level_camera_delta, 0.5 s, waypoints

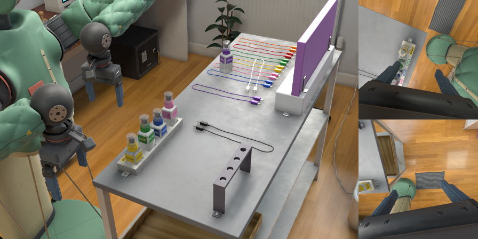R -290 712 783, 0 100 0, -32 0 -95, 110. L -261 741 1168, 0 100 0, -93 0 38, 90. Base. Camera 998, -3 58 82, 100 4 0

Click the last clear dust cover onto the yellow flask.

done
